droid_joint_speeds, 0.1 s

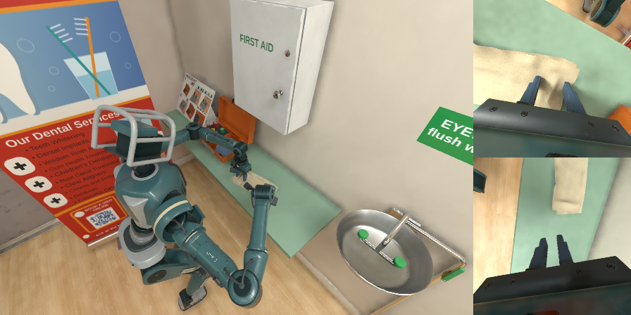R joints 111 83 -98 126 -87 71 -75, 416 -294 123, 41 24 -88, 77 43 47, 20. L joints 86 9 -89 82 87 -90 84, 467 -22 14, 0 0 -100, -20 98 0, 44. Torso joints 265. Base. Camera -4 -684 935, 41 60 -69, 81 -59 -4

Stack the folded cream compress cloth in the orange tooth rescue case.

[0.00, 0.00, 0.00, 0.00, 0.00, 0.00, 0.00, 0.82, 0.00, 0.00, 0.00, 0.00, 0.00, 0.00, 0.00, 0.64, 0.000, 0.000, 0.000, 0.00]
